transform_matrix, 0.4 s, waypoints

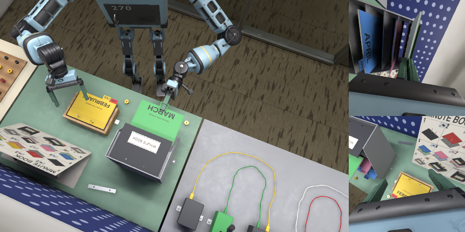R 594 -222 318, 57 15 -81, 26 -96 0, 110. L 594 159 231, 93 -38 -2, 2 -2 100, 4. Base. Camera 996 189 1324, -32 2 -95, 0 100 2
right matrix: 0.778 0.263 0.571 0.594 0.213 -0.965 0.155 -0.222 0.592 0.001 -0.806 0.318; gripper: 0.110
left matrix: 0.377 0.015 0.926 0.594 0.926 -0.016 -0.377 0.159 0.009 1.000 -0.020 0.231; gripper: 0.004
base: 0.000 0.000 0.000

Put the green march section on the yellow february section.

right matrix: 0.780 0.266 0.567 0.593 0.211 -0.964 0.161 -0.223 0.589 -0.006 -0.808 0.317
left matrix: 0.380 0.013 0.925 0.534 0.925 -0.008 -0.380 0.128 0.003 1.000 -0.015 0.231; gripper: 0.000
